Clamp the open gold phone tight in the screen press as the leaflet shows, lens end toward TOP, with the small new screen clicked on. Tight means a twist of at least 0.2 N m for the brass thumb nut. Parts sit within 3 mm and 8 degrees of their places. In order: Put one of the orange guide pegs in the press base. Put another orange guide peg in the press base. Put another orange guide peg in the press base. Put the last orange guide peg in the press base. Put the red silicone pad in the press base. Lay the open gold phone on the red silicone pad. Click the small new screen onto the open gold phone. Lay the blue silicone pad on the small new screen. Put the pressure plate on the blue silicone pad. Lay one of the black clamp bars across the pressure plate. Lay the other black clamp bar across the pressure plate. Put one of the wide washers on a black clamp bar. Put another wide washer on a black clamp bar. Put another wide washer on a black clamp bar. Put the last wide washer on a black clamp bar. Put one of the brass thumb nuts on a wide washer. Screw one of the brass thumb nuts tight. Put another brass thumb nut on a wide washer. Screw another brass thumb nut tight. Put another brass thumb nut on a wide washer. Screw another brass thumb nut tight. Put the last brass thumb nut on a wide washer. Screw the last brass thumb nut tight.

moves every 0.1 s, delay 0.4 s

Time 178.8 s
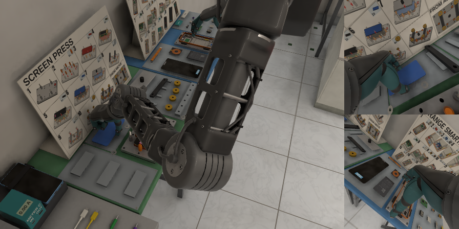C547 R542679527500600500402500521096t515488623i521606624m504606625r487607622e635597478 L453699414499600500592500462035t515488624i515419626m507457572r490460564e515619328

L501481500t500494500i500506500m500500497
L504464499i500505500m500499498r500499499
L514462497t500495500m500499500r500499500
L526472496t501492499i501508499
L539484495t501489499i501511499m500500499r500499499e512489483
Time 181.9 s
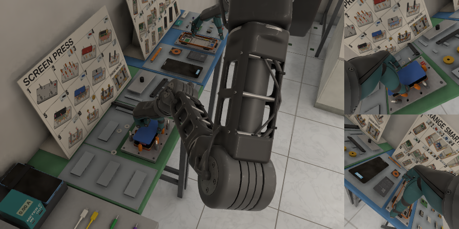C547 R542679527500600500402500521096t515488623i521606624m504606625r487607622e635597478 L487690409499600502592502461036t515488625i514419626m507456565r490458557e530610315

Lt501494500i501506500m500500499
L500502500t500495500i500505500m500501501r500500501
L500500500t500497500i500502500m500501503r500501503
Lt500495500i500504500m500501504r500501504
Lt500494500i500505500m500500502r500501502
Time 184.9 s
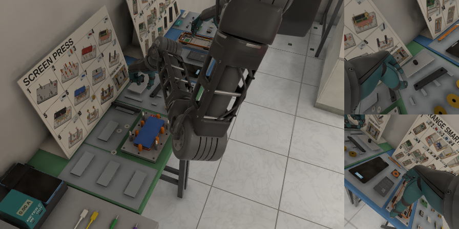C547 R542679527500600500402500521096t515488623i521606624m504606625r487607622e635597478 L479687460500600500586500450015t515475624i515432626m507457574r490460566e518635357

hold
L500500500
hold
hold
L500508499500501500500
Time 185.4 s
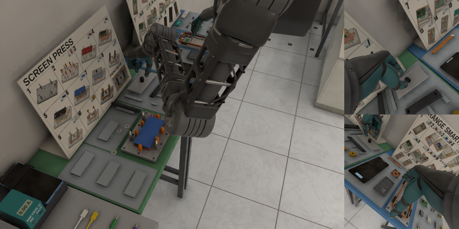C547 R542679527500600500402500521096t515488623i521606624m504606625r487607622e635597478 L477688475500600499584499446016t515475625i515432626m507457574r490460567e515636373

L500516499
L500520499
L500516500
L500509500
hold
hold
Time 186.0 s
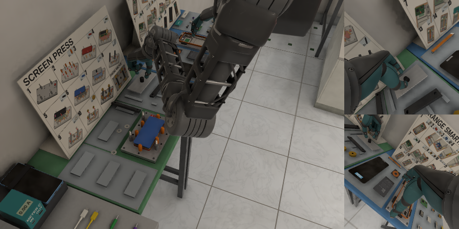C547 R542679527500600500402500521096t515488623i521606624m504606625r487607622e635597478 L477691475500600499584499446016t515475625i515432626m507457574r490460567e515636372

L500500500t500494500i500507500
hold
Li500507500
Lt500495500i501507500
Lt500495500
Li500502499
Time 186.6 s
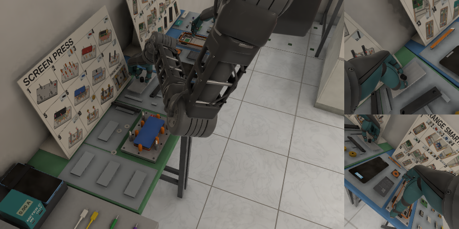C547 R542679527500600500402500521096t515488623i521606624m504606625r487607622e635597478 L477695475500600499584499446014t515474625i515432626m507457574r490460567e516636373

Lt500497499i501506498r500500499
Lt501493498i502510497m500500498r500500497
Lm500500497
Lt501492497m500500497r500500497
Lm500500497r500500497
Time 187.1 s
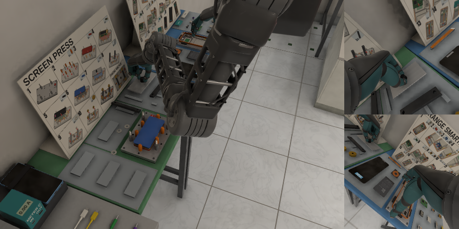C547 R542679527500600500402500521096t515488623i521606624m504606625r487607622e635597478 L477695475500600499584499446004t515468625i515440626m507457574r490460567e516636373

Lm500500497r500500497
Lm500500497r500500497
L500498500
L501487497t501492498m500500497r500499497
L501476490500499500500
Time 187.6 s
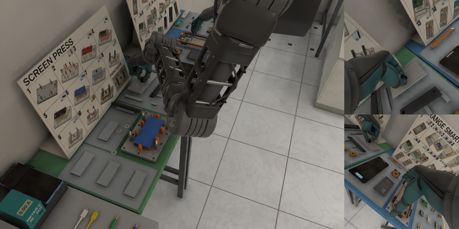C547 R542679527500600500402500521096t515488623i521606624m504606625r487607622e635597478 L477695475500600499584499446004t515468624i516442626m507457570r490460562e516636373

L503475477
L505482464500499500500m500499498r500499499e501496464
L507488456500499500500e503493457
L507490454500498500500e505491455
L506490454
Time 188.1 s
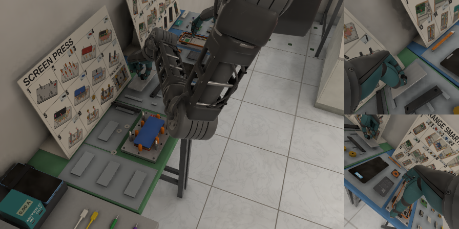C547 R542679527500600500402500521096t515488623i521606624m504606625r487607622e635597478 L477689472500600499584499446004t515468624i516442626m507457566r490459558e516636371

L506490454499498500500
L506489455
L507490455500498500500
L506490454
L507490454500499500500e505469457
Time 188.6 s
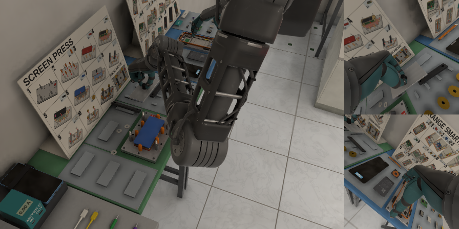C547 R542679527500600500402500521096t515488623i521606624m504606625r487607622e635598478 L480682450500600500586500448004t515468624i516442626m507455565r490458557e518632349

L506489455500498500500e503465458
L506491456
L506497460
L505505467499499500500
L503519480
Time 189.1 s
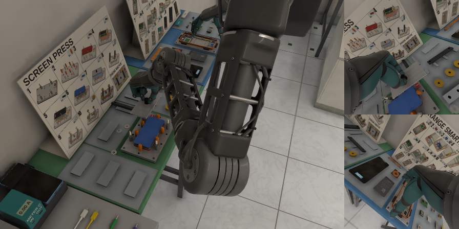C547 R542679527500600500402500521096t515488623i521606624m504606625r487607622e635597478 L484677426500600500587500451004t515468624i516442626m507455565r490458557e523620327

L501529491
L501526498
L500515499
L500506500
L500502500
